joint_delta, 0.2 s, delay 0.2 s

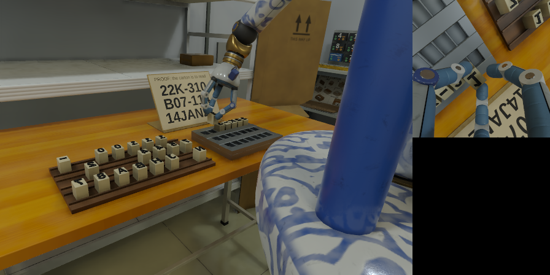R joints 0 53 28 85 2 52 -47, 512 253 92, -23 34 -91, 46 87 21, 25, tips 0 -22 146, 14 8 144, -19 12 146. Torso joints 520. Base. Camera -266 293 315, 93 -3 -37, -2 -100 5

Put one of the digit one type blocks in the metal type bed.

R499511496500499488500485t500506498i501500500m505493497
